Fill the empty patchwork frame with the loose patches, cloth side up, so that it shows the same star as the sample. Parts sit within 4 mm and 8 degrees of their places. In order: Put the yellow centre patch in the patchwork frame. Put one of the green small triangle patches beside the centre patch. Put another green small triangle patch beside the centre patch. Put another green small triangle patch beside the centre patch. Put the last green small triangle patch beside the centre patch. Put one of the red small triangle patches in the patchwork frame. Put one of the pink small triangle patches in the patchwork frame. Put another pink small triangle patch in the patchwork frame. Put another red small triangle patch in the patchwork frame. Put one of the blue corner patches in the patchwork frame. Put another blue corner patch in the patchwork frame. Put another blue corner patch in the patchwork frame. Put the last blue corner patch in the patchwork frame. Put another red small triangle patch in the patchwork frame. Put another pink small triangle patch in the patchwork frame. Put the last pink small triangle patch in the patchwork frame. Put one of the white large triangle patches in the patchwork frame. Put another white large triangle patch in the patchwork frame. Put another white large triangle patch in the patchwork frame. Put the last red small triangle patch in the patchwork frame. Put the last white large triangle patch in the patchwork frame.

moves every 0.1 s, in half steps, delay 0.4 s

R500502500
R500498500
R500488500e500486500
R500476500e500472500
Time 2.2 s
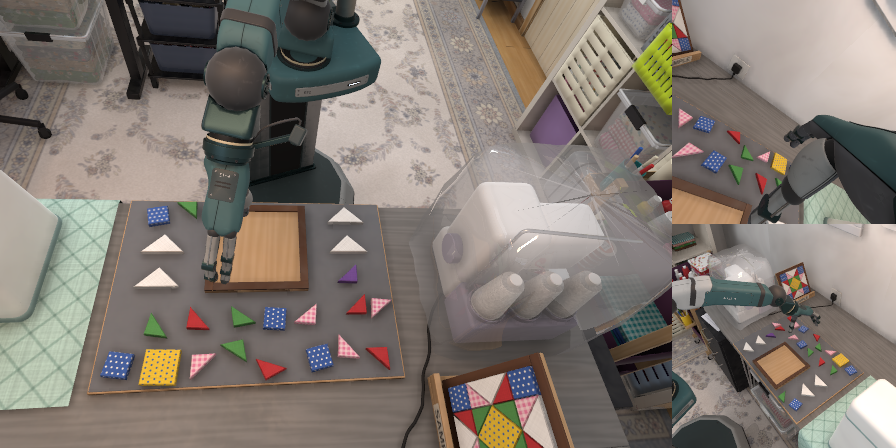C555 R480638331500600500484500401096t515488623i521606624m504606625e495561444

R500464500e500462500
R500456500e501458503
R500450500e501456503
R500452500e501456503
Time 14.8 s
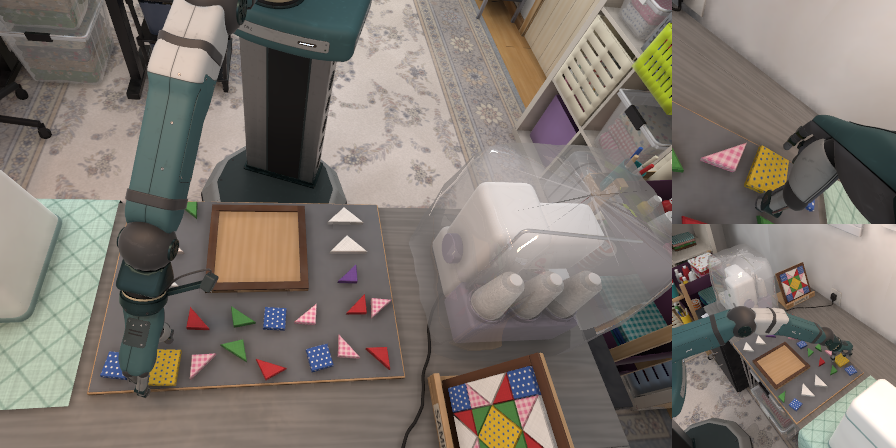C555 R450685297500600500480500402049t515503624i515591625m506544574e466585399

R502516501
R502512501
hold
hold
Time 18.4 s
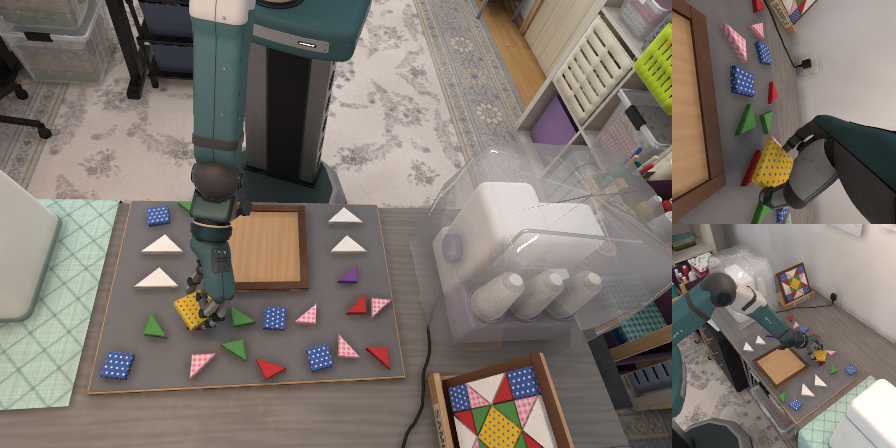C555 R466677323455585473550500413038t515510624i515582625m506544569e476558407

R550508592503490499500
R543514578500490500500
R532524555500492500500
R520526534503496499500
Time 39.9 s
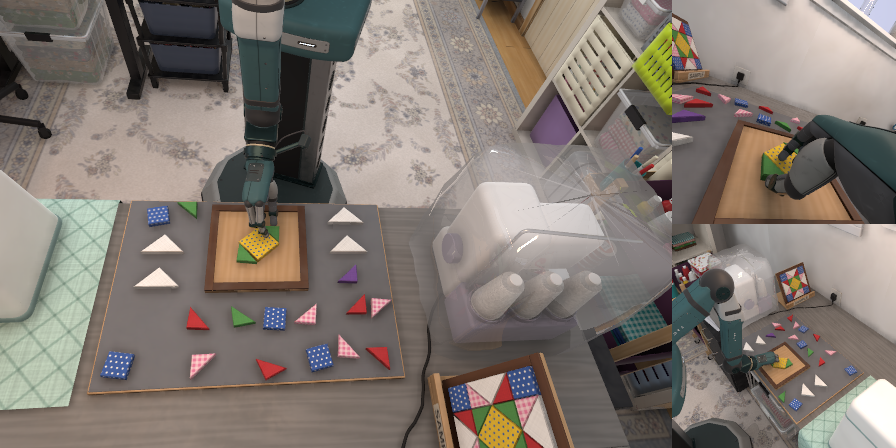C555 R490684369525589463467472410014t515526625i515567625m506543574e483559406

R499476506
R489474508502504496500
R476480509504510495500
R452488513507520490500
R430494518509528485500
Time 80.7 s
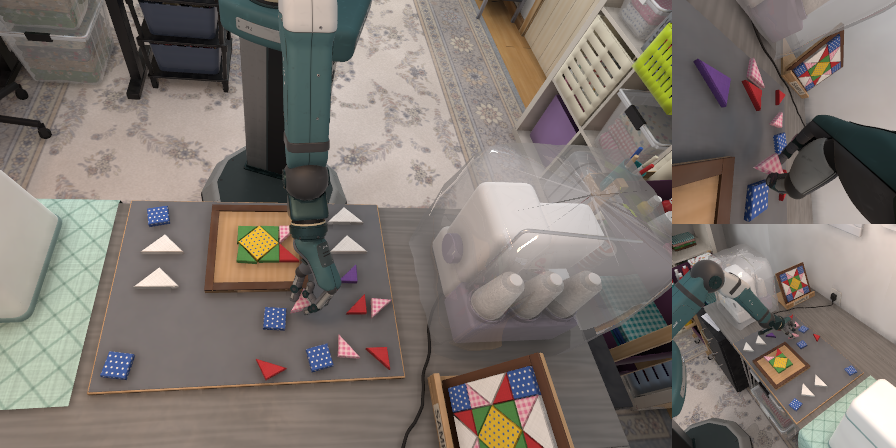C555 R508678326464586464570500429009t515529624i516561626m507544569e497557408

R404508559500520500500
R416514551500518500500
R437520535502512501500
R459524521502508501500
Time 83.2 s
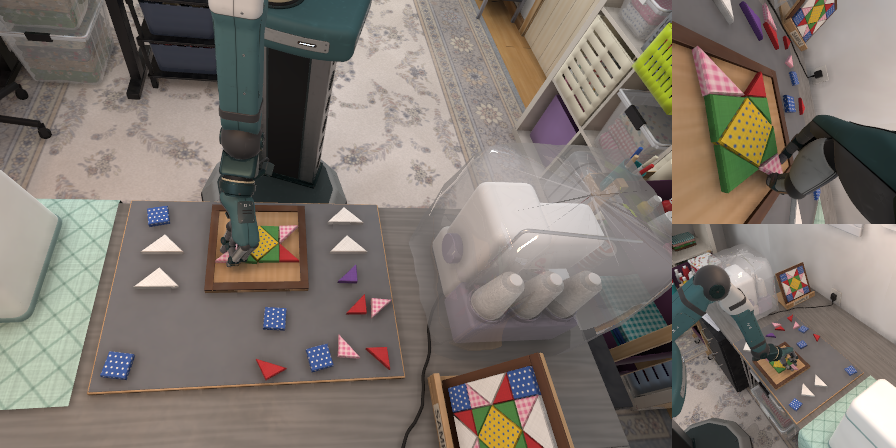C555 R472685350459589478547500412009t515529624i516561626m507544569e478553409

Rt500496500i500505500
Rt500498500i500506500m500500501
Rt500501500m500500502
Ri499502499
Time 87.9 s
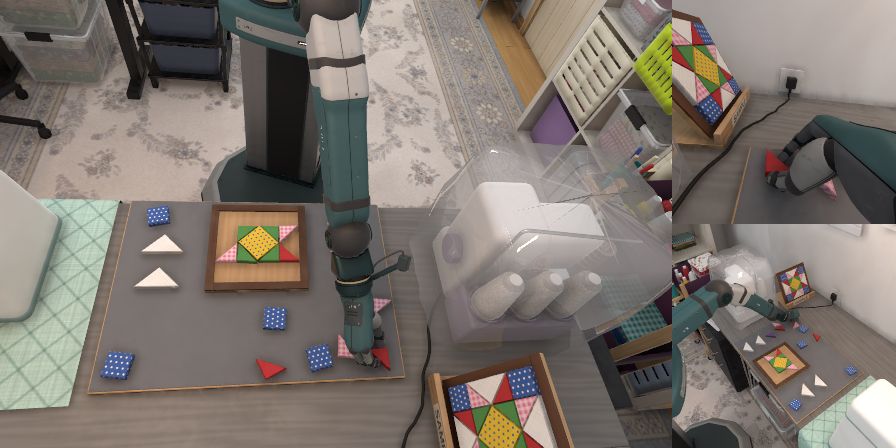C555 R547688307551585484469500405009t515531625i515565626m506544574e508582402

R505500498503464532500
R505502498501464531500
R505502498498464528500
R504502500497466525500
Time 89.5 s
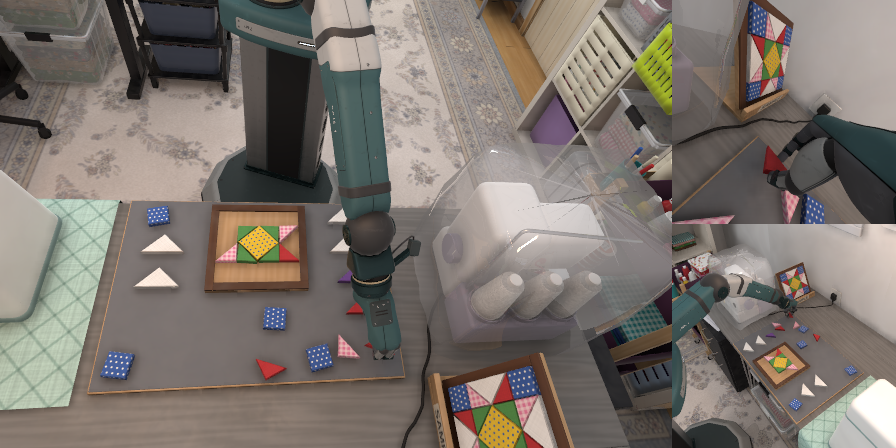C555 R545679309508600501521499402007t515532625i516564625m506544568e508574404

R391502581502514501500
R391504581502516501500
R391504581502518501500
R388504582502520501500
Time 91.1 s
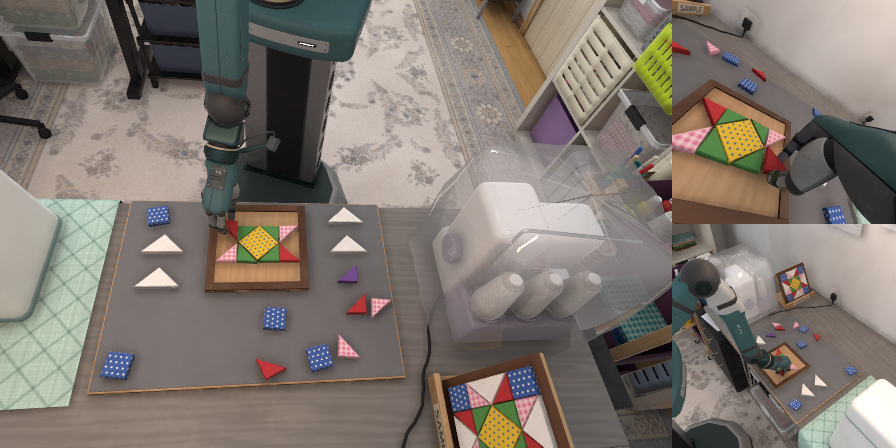C555 R470681367507600499476500403007t515532625i516564625m506544568e472543416

R500508500498502499500
R499512502499506497500
R499514502500506496500
R501514503500506496500
R503510499
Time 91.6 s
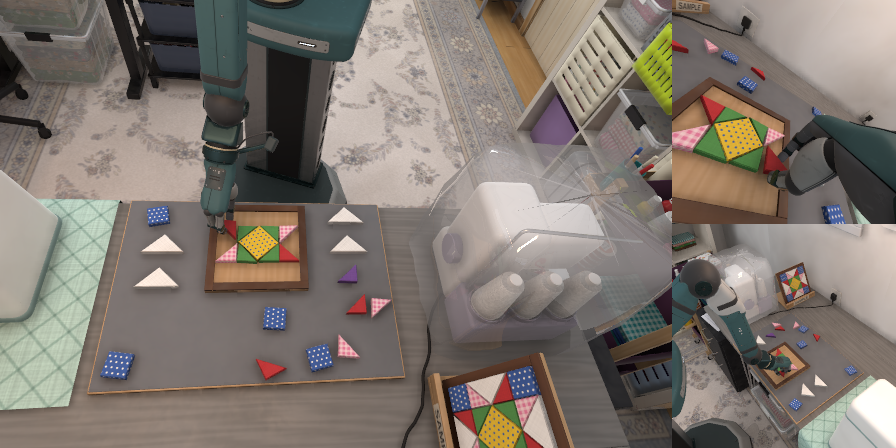C555 R469681367506600499476500403007t515532625i516564625m506544568e472543416

R504506495498500499500
R504508497
R501512498
R500510500
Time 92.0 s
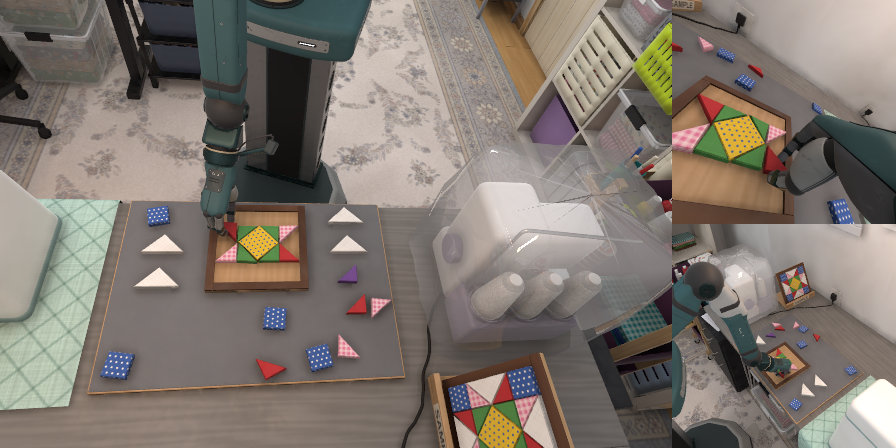C555 R469684368509600498471501404007t515532625i516564625m506544568e472545415

R500506500
hold
hold
Rt501502499i500498499
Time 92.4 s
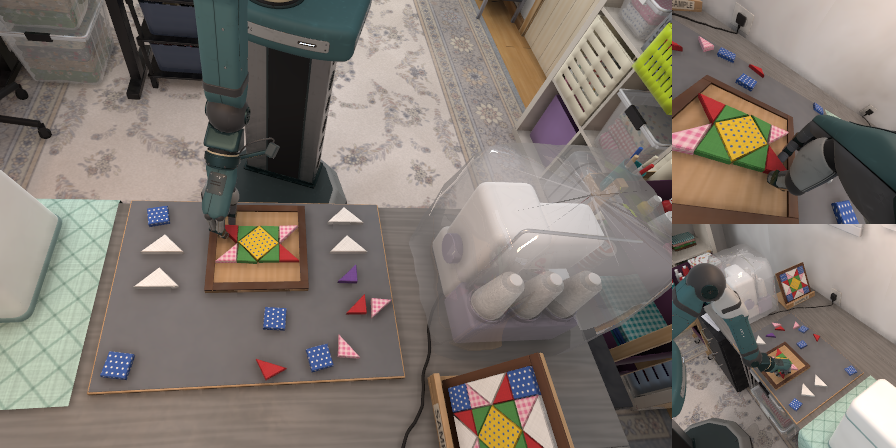C555 R470685367509600497472500404007t515532625i516564625m506544568e472547414

Rt500501500i500500501
Rt500498500i500502500
Rt500496500i500504500
hold
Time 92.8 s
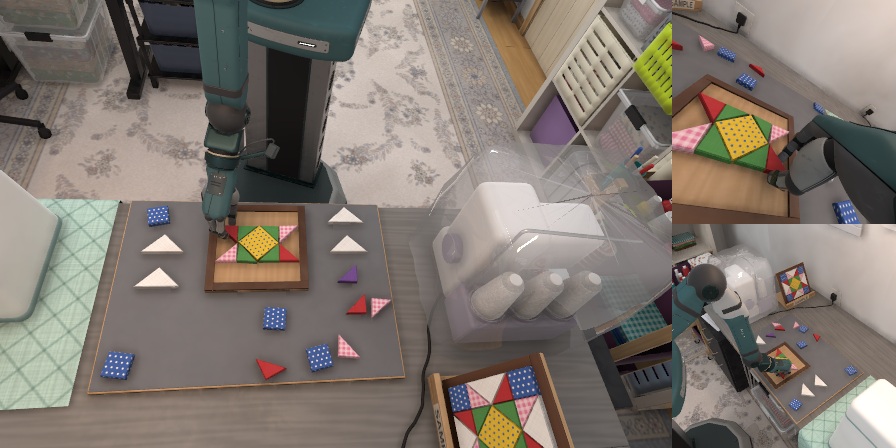C555 R470685367509600497472500404008t515532625i516564625m506544568e472547413

Rt500496500i500501500m500500501
Rm500499503
Rm500499504
hold
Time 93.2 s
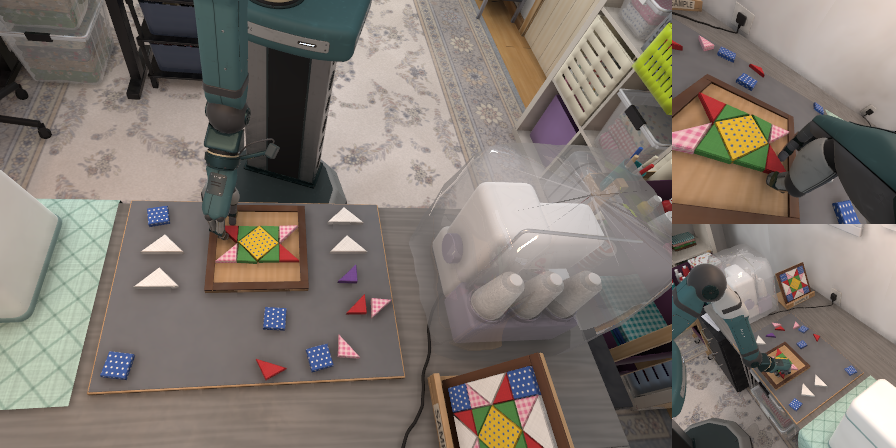C555 R470685367509600497472500404012t515529625i516567626m506544568e472547413

Rm500500502
Ri499500500m500501502
hold
hold
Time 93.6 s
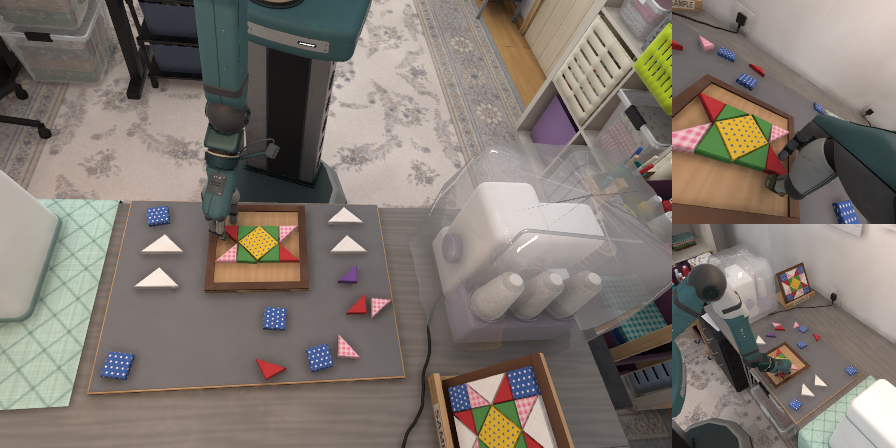C555 R470685367509600497472500404014t515526625i516568626m506543572e472547413

R500484500t500489500i500511500
R501466498t500487500i500513500
R507464490500498500500
R516474475502494501500
R531486448501488503500
R547494425501484503500
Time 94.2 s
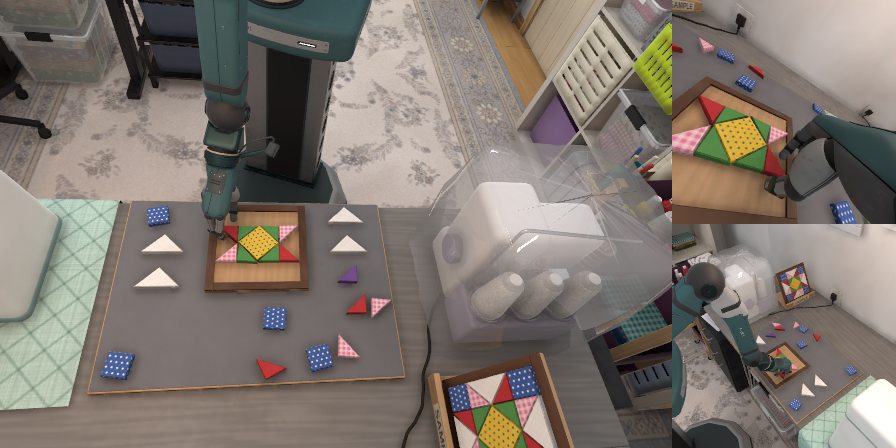C555 R470683367509600497472500404024t515521625i515574626m506544574e472546414

R558500406501482503500t500499500
R565500396499482502500
R568500393499482502500
R568502393498482504500
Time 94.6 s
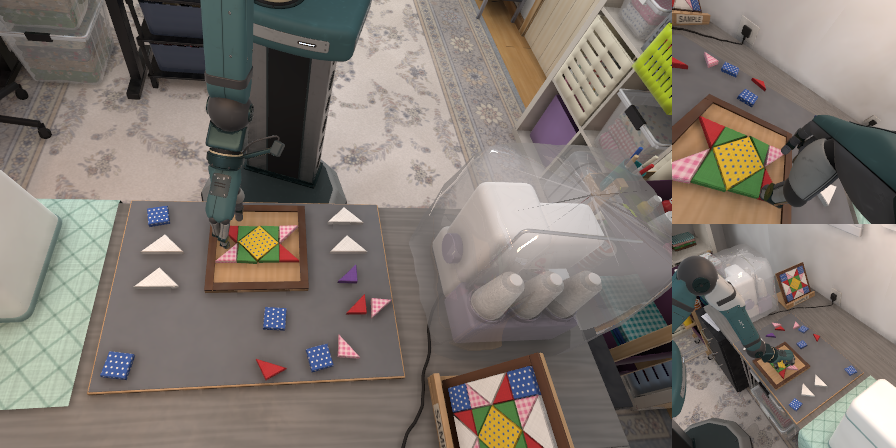C555 R474678359508600498478500402034t515513625i515581626m506544574e475542417

R563512404498484504500
R554522419499486502500
R535530446499492502500
R520534472
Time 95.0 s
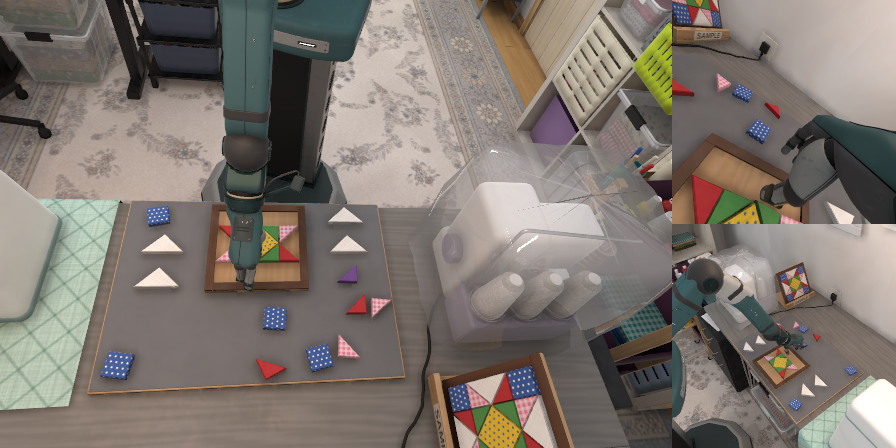C555 R486677340507600500490501401035t515513625i515581626m506544574e482549412

R508524488
R502510496498500499500
hold
hold
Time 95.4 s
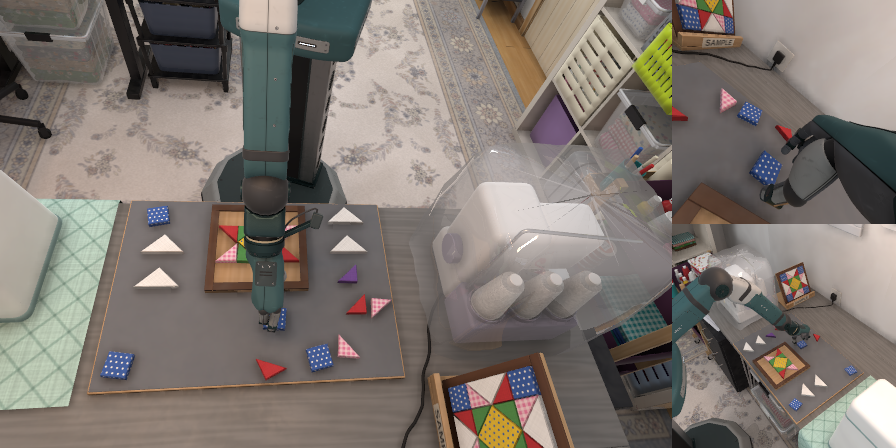C555 R497682322505600501500501400035t515513625i515581626m506544574e487560405

R500516500t500505500i500495500
R502530501
R502526501t500505500i500495500
R499512502t500505500i500494500
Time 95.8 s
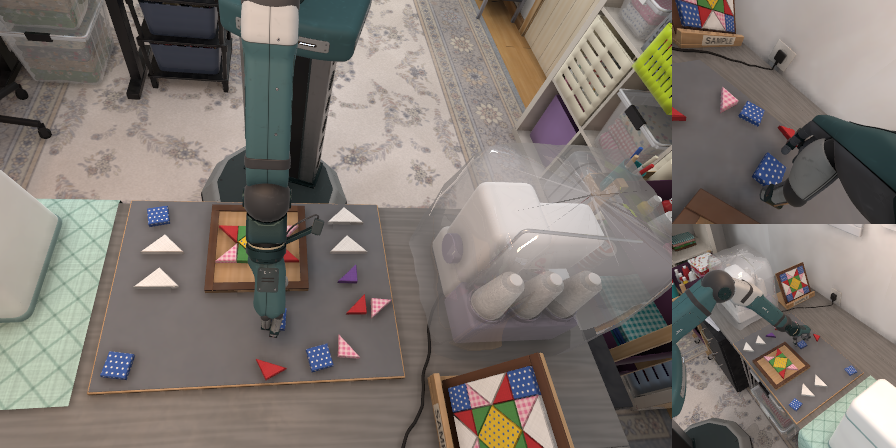C555 R498684321505600500500500400035t515513625i515581626m506544574e488563404

Ri500494500
Rt500505500i500494500
Rt500503499i500497499
Rt500504499i501496499m500500498
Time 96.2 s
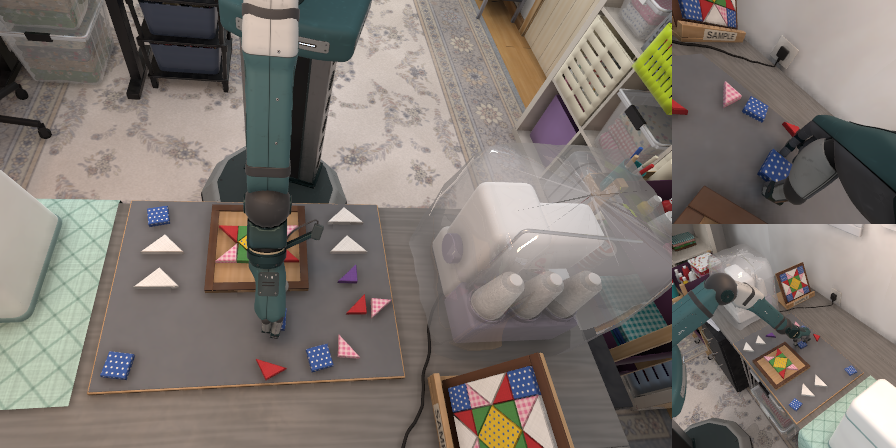C555 R498688321505600500500500400027t515518625i515576626m506544574e488566403

Rm500500497
R500500500m500500497
R500486500m500500497
R500468500
R500462504
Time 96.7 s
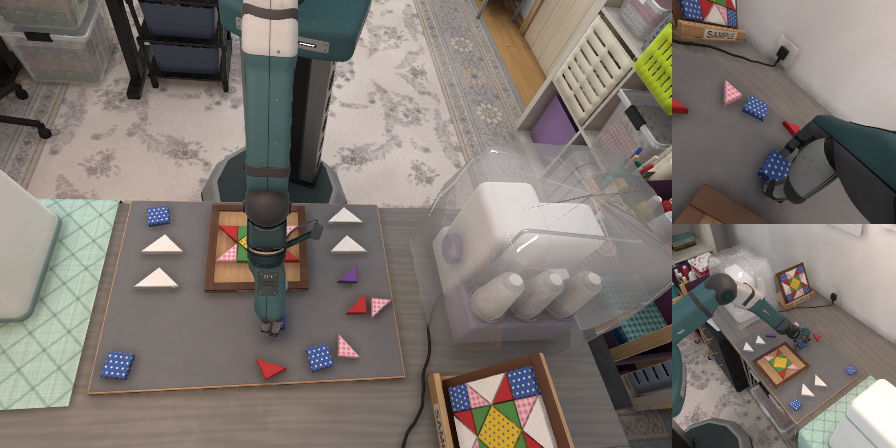C555 R498688321505600500500500400024t515519625i515573625m506544574e488566403

R499462515
R500468542
R502476570500498500500
R504488595
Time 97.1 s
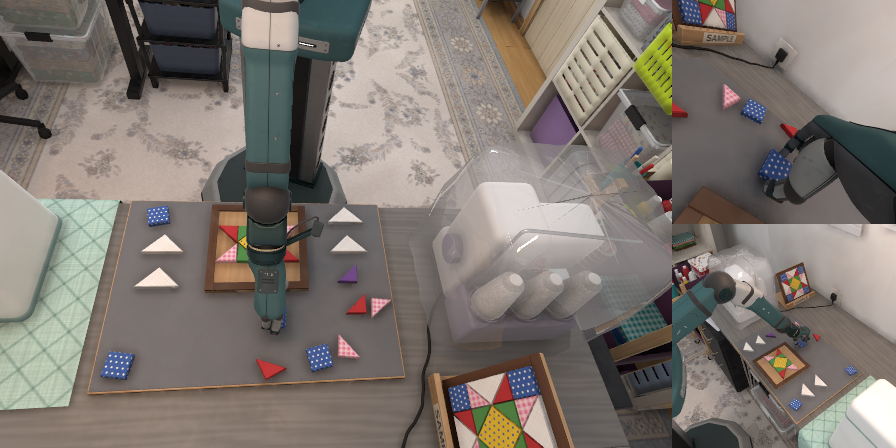C555 R498686321505600500500500400024t515520624i515572625m506544570e488563404

R503498610502496501500
R504502617502494501500
R504502617502494501500
R504504617502494501500
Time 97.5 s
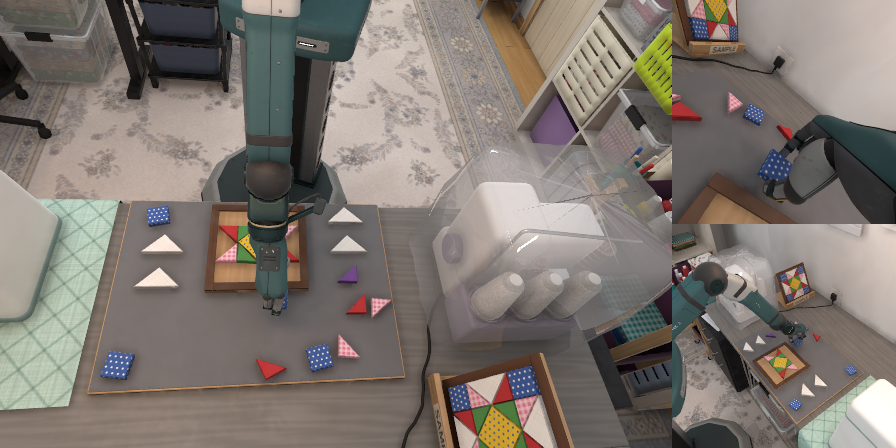C555 R498678330505600500500500400024t515520624i515572625m506544569e488553409

R505504615502494501500
R505508606502494501500
R503514592502494501500
R503522563
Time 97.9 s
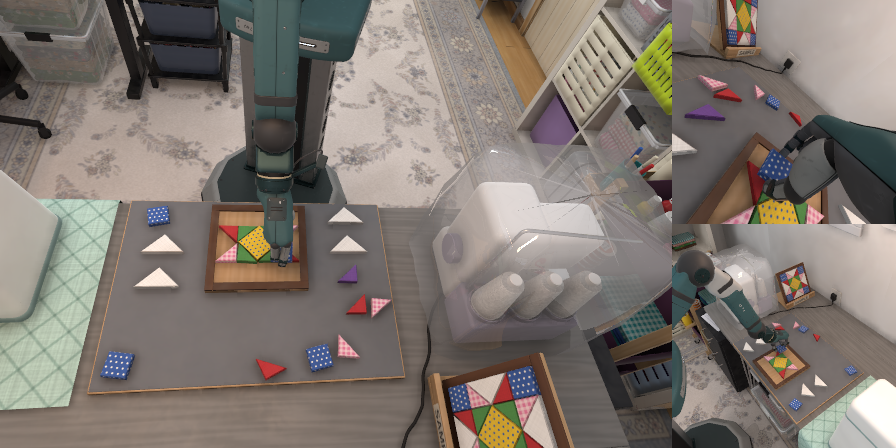C555 R498677354504600500503500400024t515520624i515572625m506544569e488543416

R503526537500498500500
R501518516
R501508507
hold
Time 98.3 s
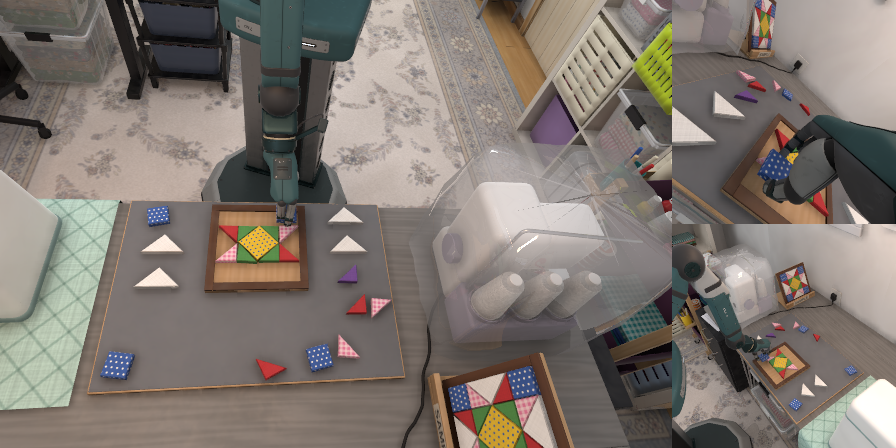C555 R499678377503600500508500400024t515520624i515572625m506544569e490539420

hold
R501508498
R499514497t502504499i500496499m500500499
R498518499501502498500
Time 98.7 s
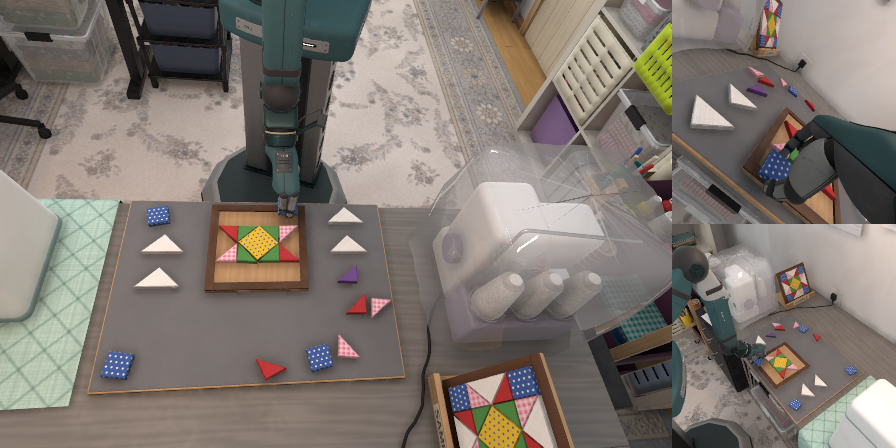C555 R499681382503600500509500400024t515520624i515572625m506544569e491541418

R500516500
hold
R500504500t499504500
hold
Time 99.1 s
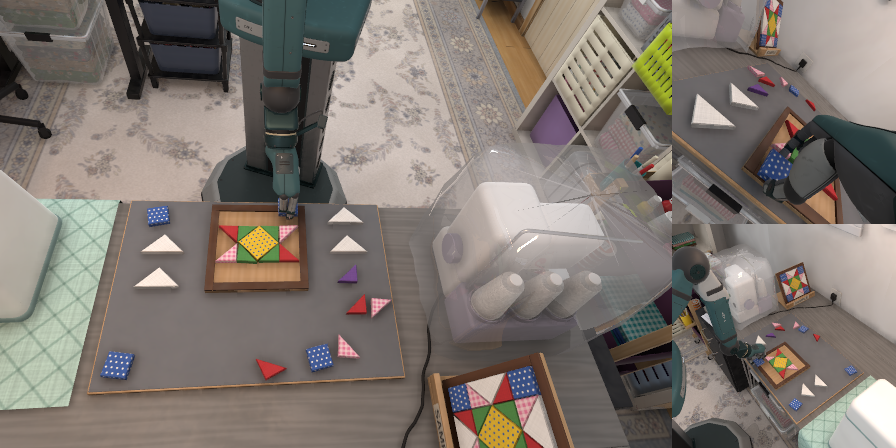C555 R500682382503600500509500400024t515520624i515572625m506544569e491543417

hold
Rt500503500i500497500
Rt500501500i500499500
Rt500499500i500501500
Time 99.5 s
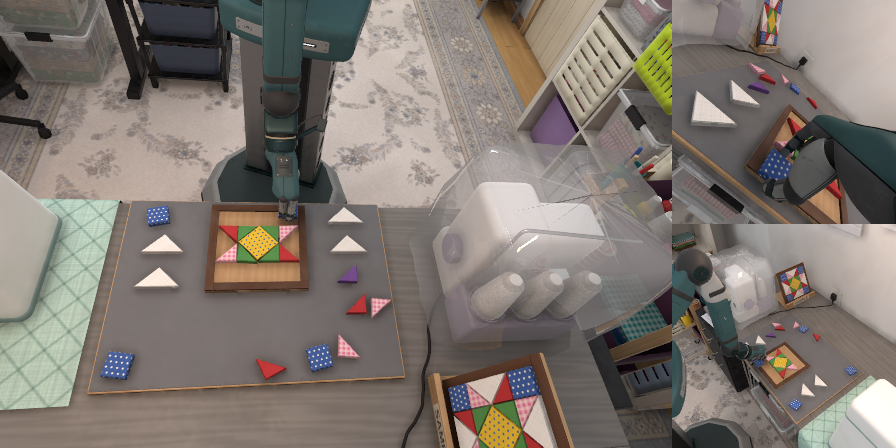C555 R500684382504600500508500400024t517519624i515572625m506544568e491544415

Rt500497500i500503500
Rt500497500i500503500
hold
Ri500502500m500500503
Rm500500504
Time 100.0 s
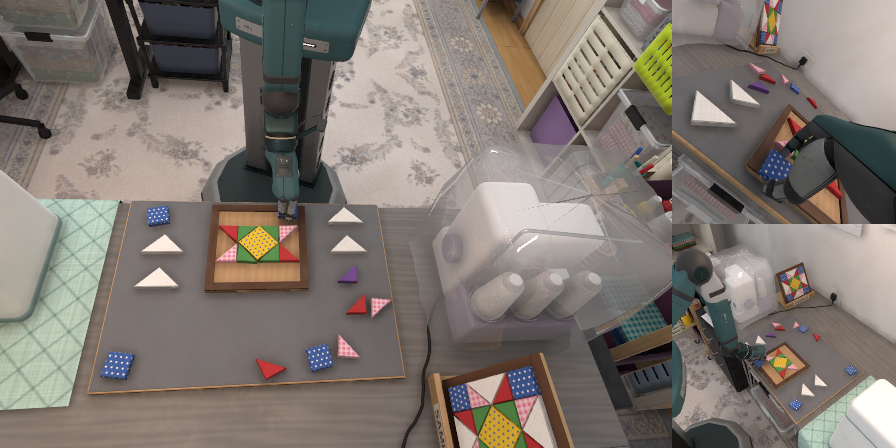C555 R500684382504600500508500400026t516518625i515574625m506544568e491544415

R500502500498500499500m500500504
R497498501486500498500m500500503
R496496503475500497500
R497498496481500498500
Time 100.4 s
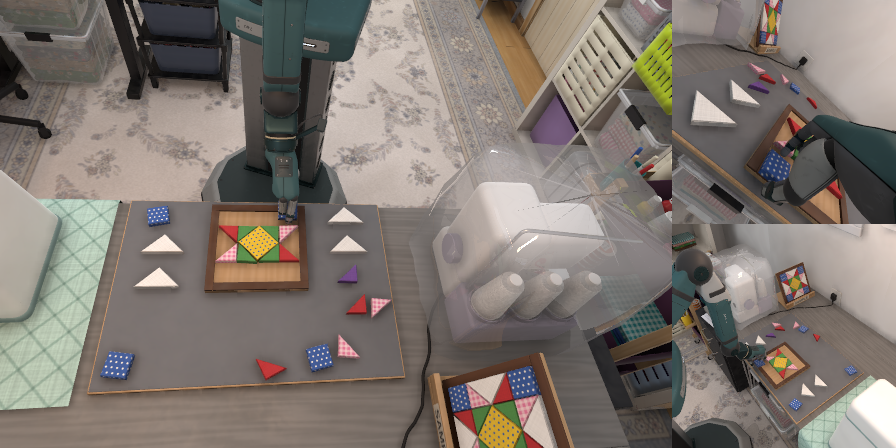C555 R500684382504600500508500400029t516516625i515577625m506544570e491544415

R500502487
R501502483
R501502485
R501502485
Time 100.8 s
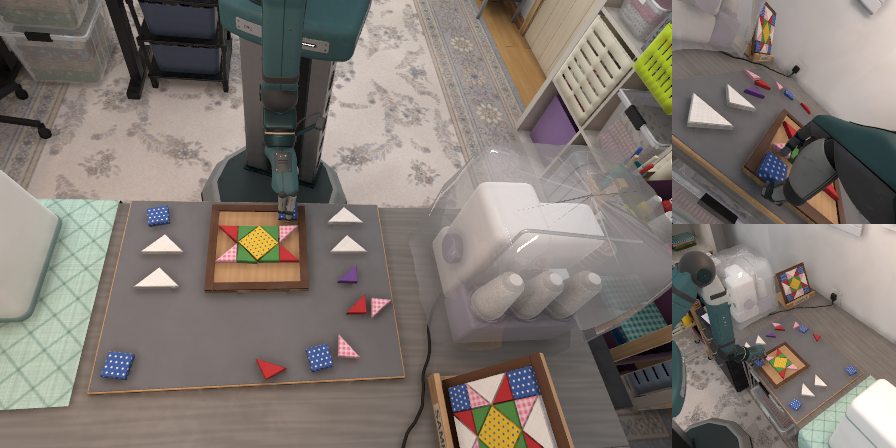C555 R499683381505599489507489401030t516516625i515577625m506544574e491546414

R501502485500502500500
R501502489
R501502494
R501502498500500500500
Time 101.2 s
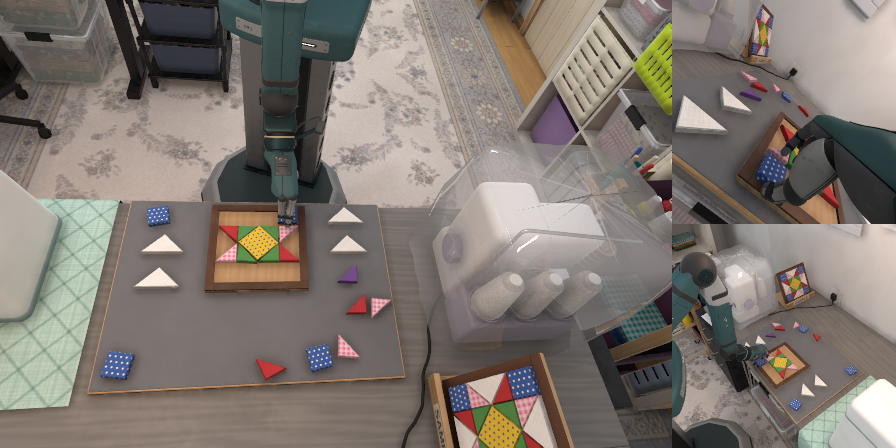C555 R499683378505599488507487401030t516516625i515577625m506544574e491547413

R500500500
R498490504
R499482506
R500488504
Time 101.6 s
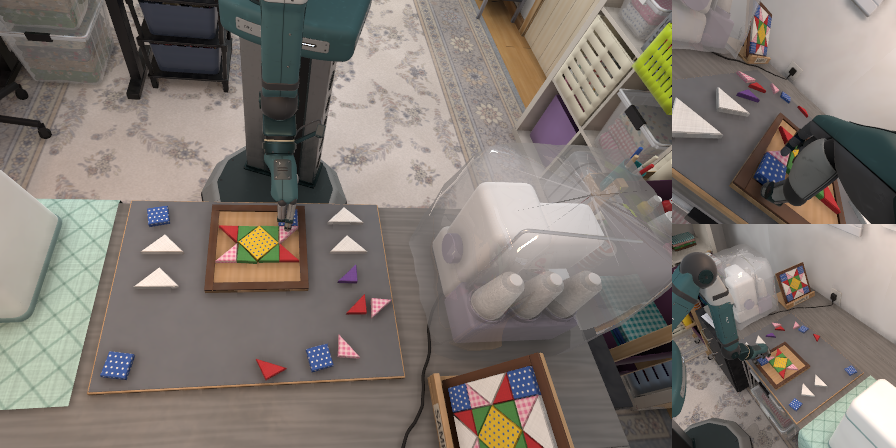C555 R500683376505599488507488401030t516516625i515577625m506544574e491547413

hold
R500502500
hold
R498500499t499497500i500504500
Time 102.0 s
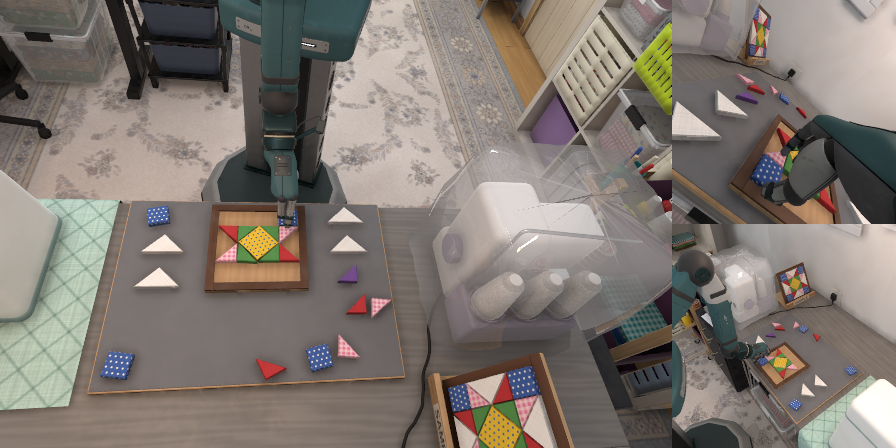C555 R499681377505599488507487401030t516516625i515577625m506544574e491545415

R492492489500502500500
R480484477501504503500
R463486456501506503500t500499500
R448494436502510505500
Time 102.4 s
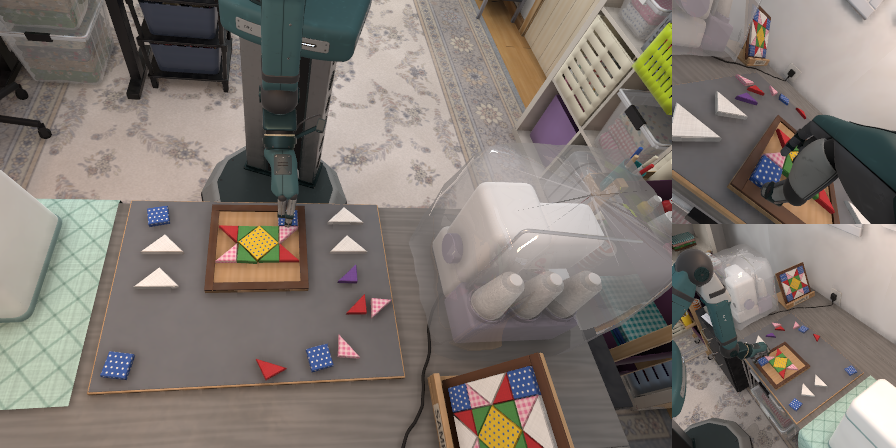C555 R499680377505599488507488401030t516516625i515577625m506544574e490544415

R435500418504510506500
R424500409506510507500
R420500407504510506500
R420500407503508508500
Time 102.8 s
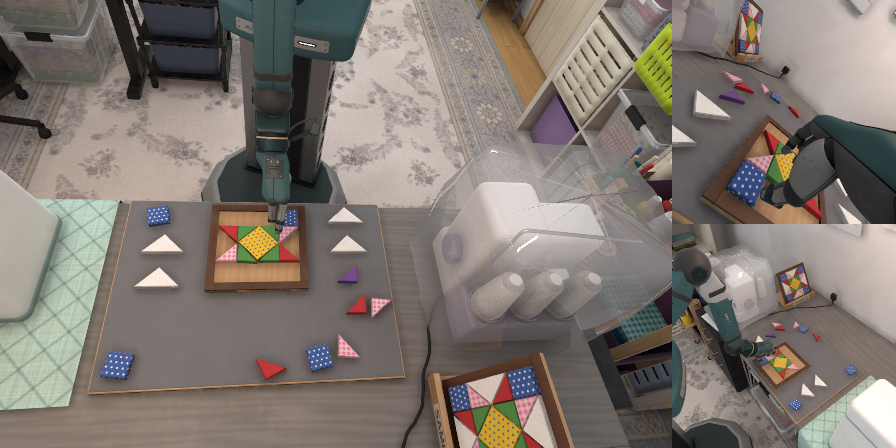C555 R494678370503599488503488401034t515513625i515581625m506544574e488542417

R420502407503506508500
R418502406504506506500
R420502407504504506500
R421500405504502506500
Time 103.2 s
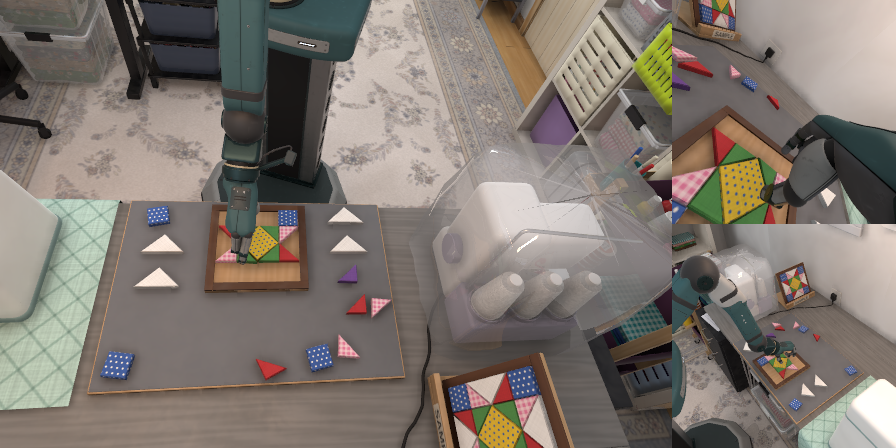C555 R478678351498600492496492400034t515513625i515581625m506544574e480545415

R421500405504502506500
R420502407504502506500
R422502408503500508500
R424504409501500507500
